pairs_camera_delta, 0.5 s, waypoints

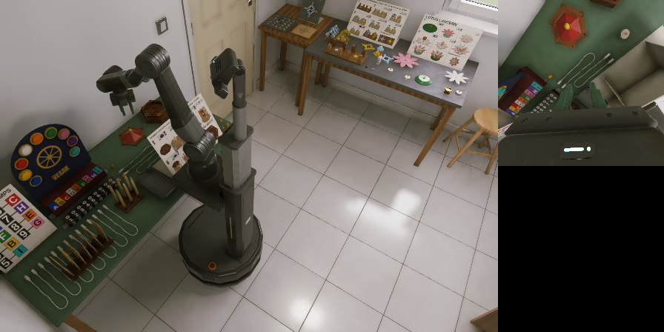R -621 -276 1700, -1 63 78, 95 -25 21, 32. Base. Camera 1469, 1 -62 -78

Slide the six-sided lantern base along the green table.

position x=+43 y=-61 z=+165 rotation rx=+0.3 ry=+14.0 rz=+17.3 | base forward=+0 left=+0 turn_left=+0.0
